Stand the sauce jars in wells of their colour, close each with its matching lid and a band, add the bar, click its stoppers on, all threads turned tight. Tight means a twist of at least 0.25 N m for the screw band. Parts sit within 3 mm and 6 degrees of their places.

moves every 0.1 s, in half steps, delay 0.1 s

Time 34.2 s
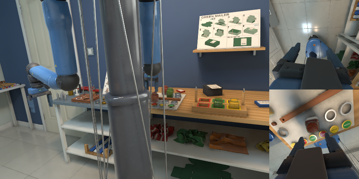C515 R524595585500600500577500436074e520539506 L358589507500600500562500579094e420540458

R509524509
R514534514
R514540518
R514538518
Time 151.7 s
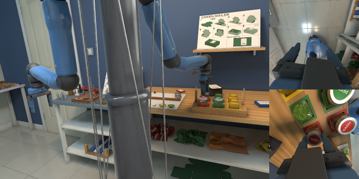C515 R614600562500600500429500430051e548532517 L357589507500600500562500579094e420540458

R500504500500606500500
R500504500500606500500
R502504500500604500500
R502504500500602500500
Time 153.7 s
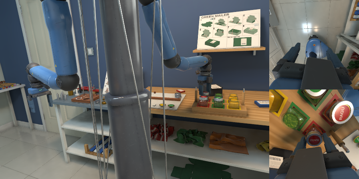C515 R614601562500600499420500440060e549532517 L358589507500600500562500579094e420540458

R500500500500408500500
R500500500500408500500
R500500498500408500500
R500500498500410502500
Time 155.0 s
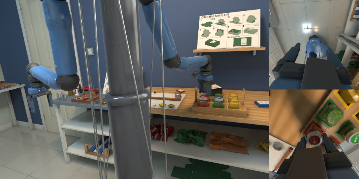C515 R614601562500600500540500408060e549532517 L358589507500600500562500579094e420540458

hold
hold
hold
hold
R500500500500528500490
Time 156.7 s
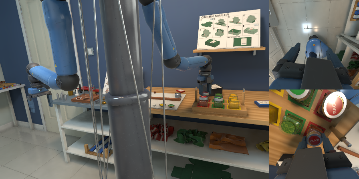C515 R614601562500600500401500484051e549532517 L358589507500600500562500579094e420540458

R500500500500526500500
R500500500500522500500
R500498500500522500500
R500498500500522500500
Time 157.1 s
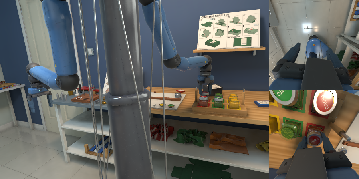C515 R614601562500600500400500507051e549532517 L358589507500600500562500579094e420540458

R498498500500522500500
R498498500500522500500
R500498500500522500500
R500498500500522500500
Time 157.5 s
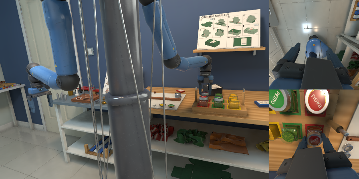C515 R614601562500600500402500521051e549532517 L358588507500600500562500579094e420540458

R500498500500522500500
R500500500500496500500
hold
hold
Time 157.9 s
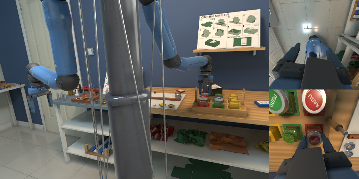C515 R614601562500600500403500524051e549532517 L358589507500600500562500579094e420540458

hold
hold
R498500500500500500510
R498500500500500500509
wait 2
R500498500
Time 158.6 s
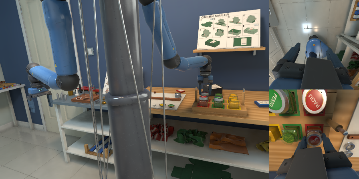C515 R614602562501600500403501524060e548532517 L358589507500600500562500579094e420540458

hold
R500494500
R498478500500498500500
R486464504500492500500
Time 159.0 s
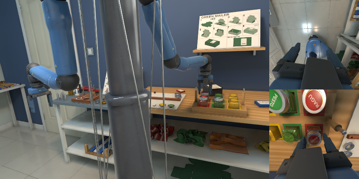C515 R614600562501600500403500524060e548532517 L358589507500600500562500579094e420540458

R461464515500480500500
R436472524498468500500
R419474532498460500500
R410476537500454502496
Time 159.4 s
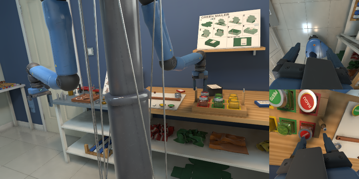C515 R601592567501600500400501501060e540535515 L358589507500600500562500579094e420540458

R407478535500452502500
R413482530500456502500
R432488518500466502500
R442498507500472502500
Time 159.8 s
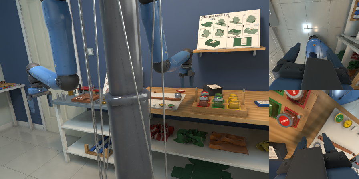C515 R584588573500600500404500471056e533537513 L357589507500600500562500579094e420540458

R439514497500470502500
R428526490500464500500
R418536485500458500500
R411544480500454502500
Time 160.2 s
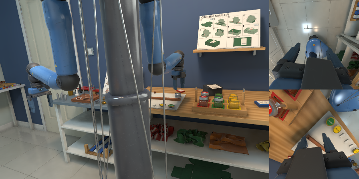C515 R569592572500600499415500448056e526539507 L358588507500600500562500579094e420540458

R411548478500452502500
R411548480500452500500
R413546480500454502500
R421542481500458502500
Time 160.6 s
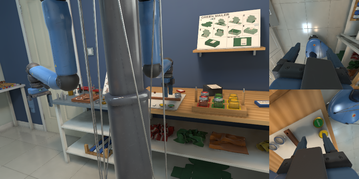C515 R549603568500600499440500420056e519540496 L357589507500600500562500579094e420540458

R442532487502470502500
R463520492502480502500
R483508496
hold
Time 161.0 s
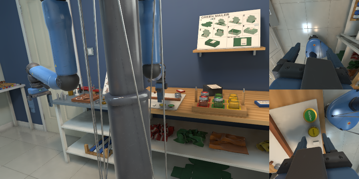C515 R537609565500600500458500409056e517539489 L357589507500600500562500579094e420540458

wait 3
R500500500
hold
hold
R506516499
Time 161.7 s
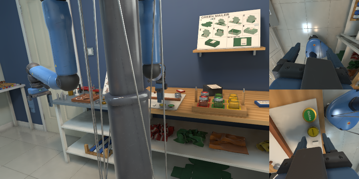C515 R537609565500600500458500409056e517539489 L357589507500600500562500579094e420540458

R510532499498500498500
R512536499
R510530497
R506516497
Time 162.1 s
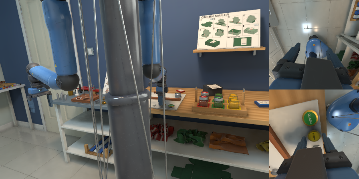C515 R540616565500600499458499409056e517539491 L358589507500600500562500579094e420540458

R502504500
hold
R500500500500500500486
hold
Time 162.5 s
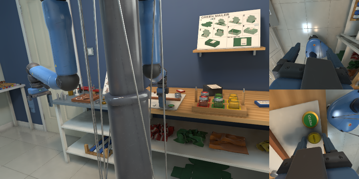C515 R540617565500600499458499409056e517539491 L357589507500600500562500579094e420540458

hold
hold
hold
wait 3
R504480498
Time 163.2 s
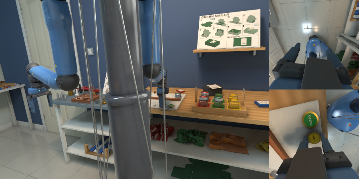C515 R540617565500600499458499409046e517539491 L358589507500600500562500579094e420540458

R511462495500498500500
R534456484500494500500
R559456473500492500500
R574454465500490500500
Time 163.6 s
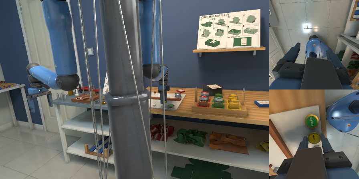C515 R544610563500600499460500409046e516539489 L357589507500600500562500579094e420540458

R580454464500488500500
R584454464500486498500
R584454464498486498500
R584454464498486498500
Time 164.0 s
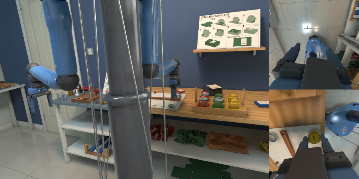C515 R563599554500600500469500405046e515539492 L358589507500600500562500579094e420540458

R584452464498488498500
R584454464498488500500
R582460464500488500500
R571474470500488498500
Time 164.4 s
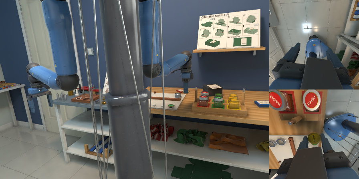C515 R582589546500600500479500402046e521540498 L357589507500600500562500579094e420540458

R559486475498490498500
R556496475498492500500
R559502475500492500500
R573508469500490498500
